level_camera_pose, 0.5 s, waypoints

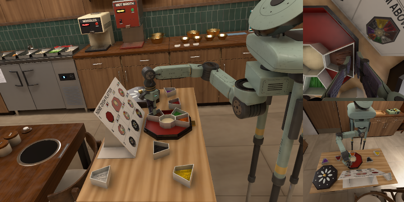R -58 682 1166, 1 100 -1, -65 2 76, 14. Base. Camera 731, -5 46 89, 99 10 0
R485670541501600499435502576014 B500500500

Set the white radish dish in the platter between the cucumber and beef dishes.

R486661539501600499438502579014
